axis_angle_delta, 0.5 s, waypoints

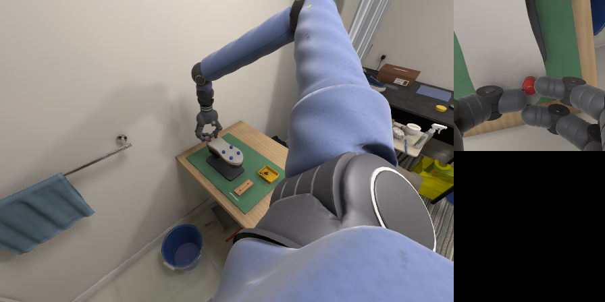R 698 -615 173, 0 0 -100, 43 90 0, 0, tips 0 -13 159, 15 14 162, -15 3 156. Base. Head -50 44. Camera 110 -73 847, 46 -55 -70, -76 -65 0

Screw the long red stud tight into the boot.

position: -0.6 -0.4 0.0; rotation: -0.01 0.00 -1.00 56.8; thumb: 0.0 0.8 -0.6; index: 0.0 -1.1 -0.7; middle: 0.0 0.0 0.0
base: 0.0 0.0 0.0
